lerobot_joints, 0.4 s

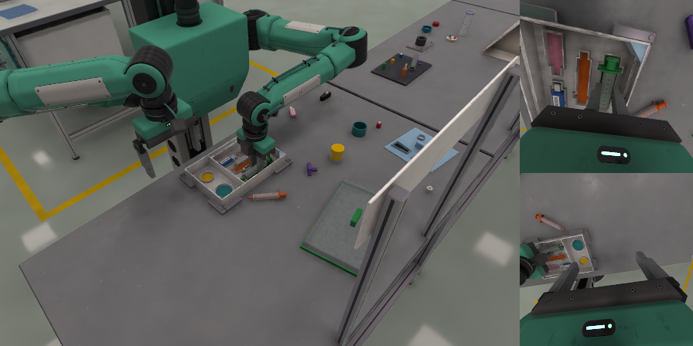R joints 148 62 -125 113 -60 98 -135, 459 -351 236, 0 0 -100, 0 -100 0, 110. L joints 98 6 -96 103 97 -84 7, 445 -97 25, -1 1 -100, 100 1 -1, 20. Torso joints 459. Base. Camera 1002 -592 749, -52 47 -71, 69 72 -3
{"right_j1.pos": 148.4, "right_j2.pos": 62.1, "right_j3.pos": -124.5, "right_j4.pos": 113.1, "right_j5.pos": -60.2, "right_j6.pos": 98.1, "right_j7.pos": -134.9, "right_grip.pos": 100, "left_j1.pos": 98.5, "left_j2.pos": 5.8, "left_j3.pos": -95.9, "left_j4.pos": 103.2, "left_j5.pos": 97.4, "left_j6.pos": -83.6, "left_j7.pos": 7.3, "left_grip.pos": 18, "t1.pos": 459.1, "forward.pos": 0.0, "left.pos": 0.0, "turn_left.pos": 0.0}

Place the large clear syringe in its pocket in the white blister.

{"right_j1.pos": 148.4, "right_j2.pos": 62.1, "right_j3.pos": -124.5, "right_j4.pos": 113.1, "right_j5.pos": -60.2, "right_j6.pos": 98.1, "right_j7.pos": -134.9, "right_grip.pos": 100, "left_j1.pos": 98.4, "left_j2.pos": 5.7, "left_j3.pos": -96.1, "left_j4.pos": 103.1, "left_j5.pos": 97.3, "left_j6.pos": -83.5, "left_j7.pos": 7.8, "left_grip.pos": 32, "t1.pos": 459.0, "forward.pos": 0.0, "left.pos": 0.0, "turn_left.pos": 0.0}
